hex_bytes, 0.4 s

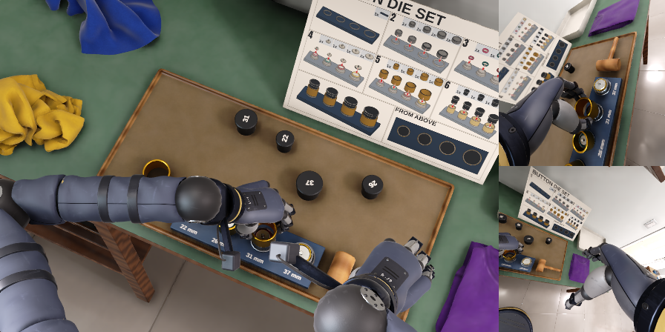R 155 925 244, 0 100 0, 65 0 76, 96, tips 15 -12 123, 21 106 124, 4 106 125, -13 107 122, -28 104 102. L 21 1237 427, 0 100 0, -94 0 -33, 41, tips 15 -19 124, 24 -74 125, 7 -74 125, -10 -43 56, -22 -42 51. Camera 1321, 0 91 41, 100 0 0

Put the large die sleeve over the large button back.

8008008008008008000008008008008008008008008008008008008008008008007FF80090D800800800BAD800800800800800800800800800800800800800800800
